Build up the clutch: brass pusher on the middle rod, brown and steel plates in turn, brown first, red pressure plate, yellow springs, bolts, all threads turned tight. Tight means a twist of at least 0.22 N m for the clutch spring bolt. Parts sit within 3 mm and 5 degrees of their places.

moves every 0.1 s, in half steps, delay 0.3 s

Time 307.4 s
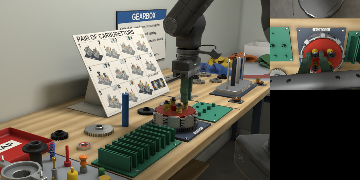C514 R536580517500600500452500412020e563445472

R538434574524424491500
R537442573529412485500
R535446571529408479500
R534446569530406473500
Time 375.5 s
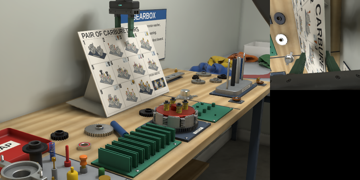C514 R486542598501600501418500557046e567471552

R484508511
R484504511
R488496508
R490486507
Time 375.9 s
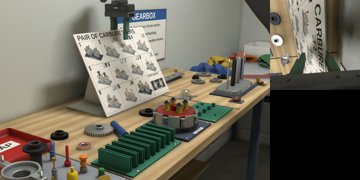C514 R482545601501600501418500557046e563477555

R495468504
R501454498
R511448488
R518454482
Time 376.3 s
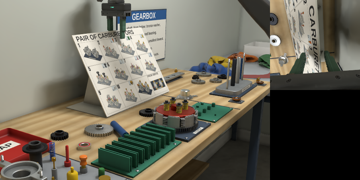C514 R479543603501600501418500557045e559482556

R527466471
R531476464
R527484470
R516490483
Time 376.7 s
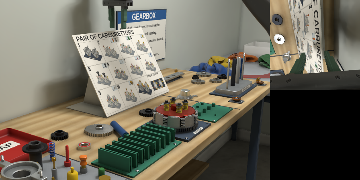C514 R481533600501600501418500557045e561479555

hold
hold
hold
hold
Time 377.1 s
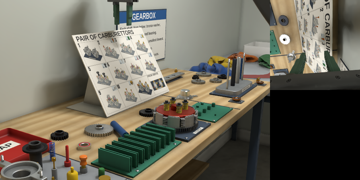C514 R485530595501600501418500557045e567471551

R505508480504494501487
R504522455508488500500
R505536424512480499500
R506550403516472498500
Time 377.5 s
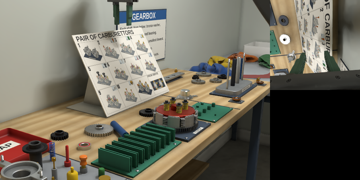C514 R485531595501600502418500557045e567471551

R508556390520468498500
R507558388520468498500
R506556388518468499500
R506558390518470499500
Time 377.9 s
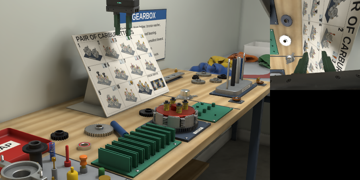C514 R486540577501599512409496542032e571465541

R506556390518470499500
R506556388518468497500
R506558388520468496500
R504558391520468498500
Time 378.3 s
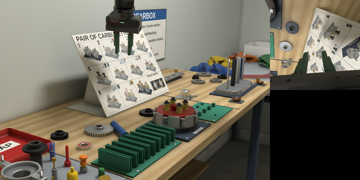C514 R487553553498596527402492519032e573462527

R504556391518468499500
R506556390518470499500
R504556391518470499500
R503556395516470498500
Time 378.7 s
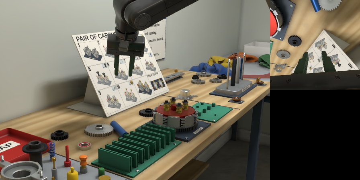C514 R488566529491591540400494493032e572464512

R503558410514474498500
R504556428512480499500
R503550453506486500500
R502542477502492501500
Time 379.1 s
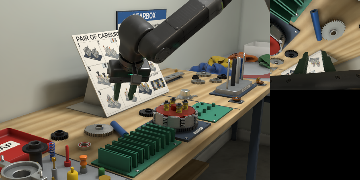C514 R488577508484586548404497473032e569472496

R502526493
R501514498
R502502501500500500500
hold
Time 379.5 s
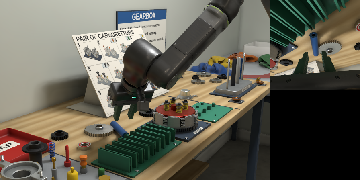C514 R488589496478583552408500462032e566479487

hold
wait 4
R501498504
hold
hold
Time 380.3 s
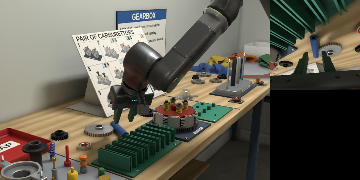C514 R488590496478583552408500462032e566480486

hold
R505504496
R507512490
R509522487
R507530490
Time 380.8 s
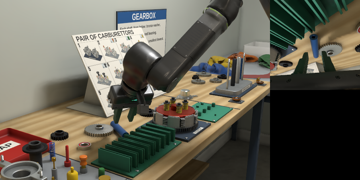C514 R488590496478583552408500462032e566480487

R502532501
R497530511
R496522516
R497514511
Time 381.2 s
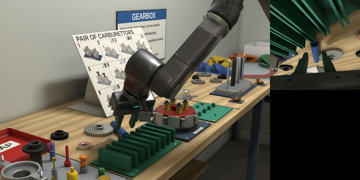C514 R489594494478583552408500462032e565483484

R500506506
hold
hold
R502498501500500500467
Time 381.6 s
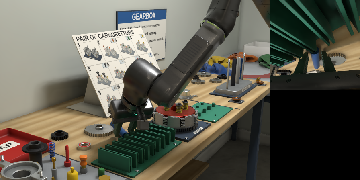C514 R488600496479583552408500462032e562486485

hold
hold
hold
hold
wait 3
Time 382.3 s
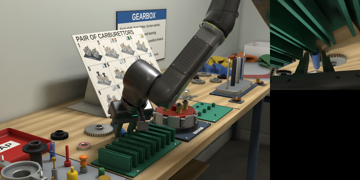C514 R488601496479583552408500462021e562487485

R502486501
R502472501498500501500
R502456501490504501500
R502448501482508501500
R501450502469512501500
R499456502458516499500
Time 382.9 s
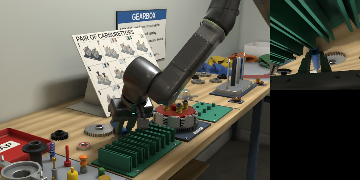C514 R488598496479583551408500462021e563485485

R498460509450518500500
R499464511446520499500
R502466516444522499500
R501466518444522499500
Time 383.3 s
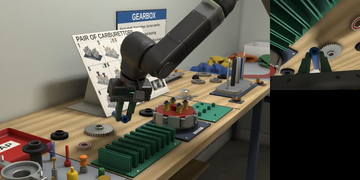C514 R488588496482592534405492471021e567475493

R503468524444522499500
R503472526444522499500
R504476530444520499500
R505478534444520499500
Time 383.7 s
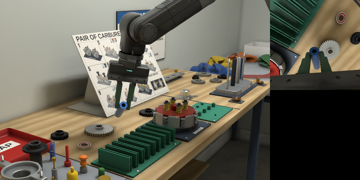C514 R488581499485599496402484491021e570467506

R507482538444522499500
R507486538444522499500
R509492537446520499500
R510496535450518500500
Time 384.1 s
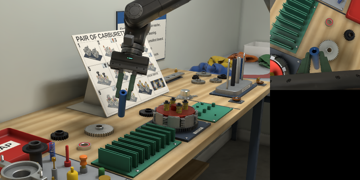C514 R488576506481589458402486514021e571464522

R508506529461514501500
R508516521471510500500
R505520511485506500500
R505520503494502500500
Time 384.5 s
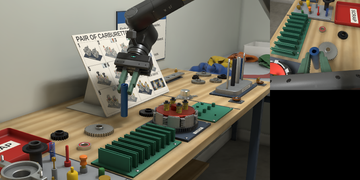C514 R489574514472566431406495533021e568467537

R504514499
R502508499
hold
hold
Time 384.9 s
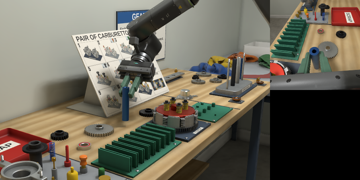C514 R490578517468556423407500538021e565471543

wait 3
R501500498
hold
R502498499
hold
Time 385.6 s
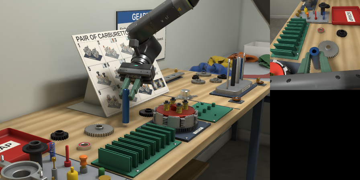C514 R490579516469556423407500538021e564472543

hold
R502500499
R502502499
R502506499
R502510499
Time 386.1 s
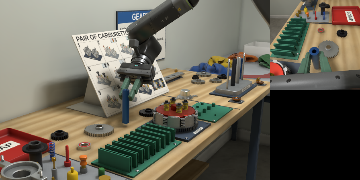C514 R490580516469556423407500538021e564472543

R502510499
R502508499
R502506501
R502502501500500500529
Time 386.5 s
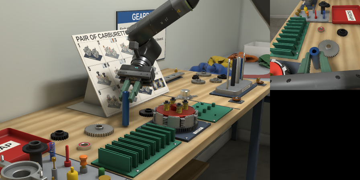C514 R490581516469556423407500538021e563473543

R502500499
hold
hold
R502498499
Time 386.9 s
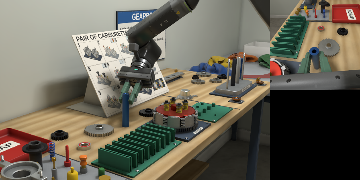C514 R490583516469556423407500538021e562474544

hold
hold
hold
hold
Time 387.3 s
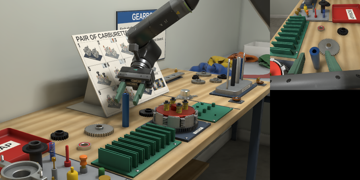C514 R490583516469556423407500538050e562474544

R504494507
R508488514
R514478527
R518472534
R522466540
R527462536
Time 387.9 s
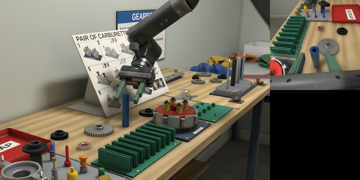C514 R490582518469556423407500538050e563473544

R540454530
R550444523
R557438519
R560438514
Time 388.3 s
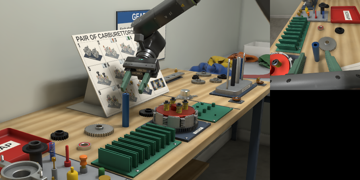C514 R495575526469556423408500538050e569468548

R553446512
R543456511
R526472505
R513486502
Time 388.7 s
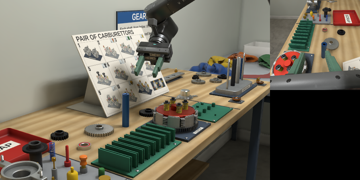C514 R506562530468556424408500538050e581458548

R506494500
hold
hold
hold
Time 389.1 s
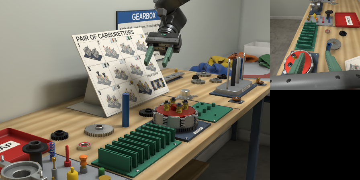C514 R512556532469556423407500538050e588454547

hold
hold
hold
hold
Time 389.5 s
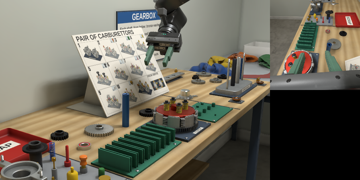C514 R513556532469556423407500538050e588453547

hold
hold
hold
hold
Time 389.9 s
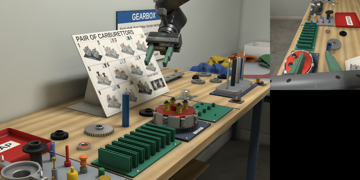C514 R513556532469556423407500538050e588453547

done
